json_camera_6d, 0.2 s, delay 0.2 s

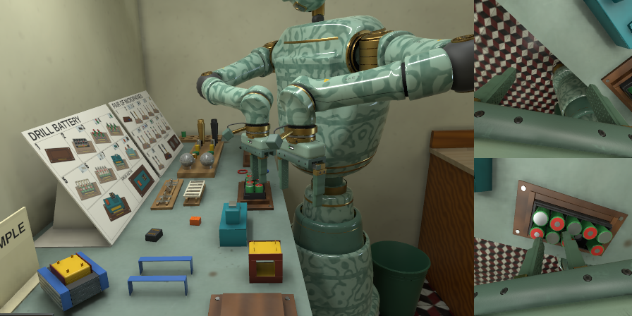R 62 54 963, 4 96 28, -46 -23 86, 30. L 141 76 767, 4 96 29, -47 -24 85, 110. Base. Camera 1198, -3 -96 -29
{"right": {"position": [0.062, 0.054, 0.963], "rotation": [-0.889, 0.163, -0.428, -0.457, -0.230, 0.859], "gripper": 0.030}, "left": {"position": [0.141, 0.076, 0.767], "rotation": [-0.883, 0.164, -0.440, -0.468, -0.238, 0.851], "gripper": 0.110}, "base": [0.000, 0.000, 0.000]}

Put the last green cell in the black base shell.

{"right": {"position": [0.039, 0.010, 0.985], "rotation": [-0.931, 0.136, -0.338, -0.363, -0.264, 0.894], "gripper": 0.034}, "left": {"position": [0.141, 0.076, 0.767], "rotation": [-0.883, 0.164, -0.440, -0.468, -0.237, 0.851], "gripper": 0.110}, "base": [0.000, 0.000, 0.000]}
